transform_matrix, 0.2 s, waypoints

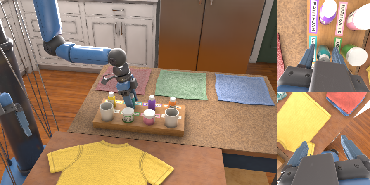R 498 -150 1040, 42 0 -91, 0 -100 0, 94. L 414 365 861, 22 14 -97, 54 -84 0, 50. Base. Camera 1111 -221 1541, -61 55 -57, 67 74 -1
right matrix: 0.906 0.002 0.423 0.498 0.001 -1.000 0.002 -0.150 0.423 -0.001 -0.906 1.040; gripper: 0.094
left matrix: 0.813 0.540 0.217 0.414 0.522 -0.841 0.139 0.365 0.258 0.000 -0.966 0.861; gripper: 0.050
base: 0.000 0.000 0.000

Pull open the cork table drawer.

left matrix: 0.813 0.541 0.216 0.414 0.523 -0.841 0.138 0.365 0.257 0.001 -0.967 0.882
base: 0.000 0.000 -0.001
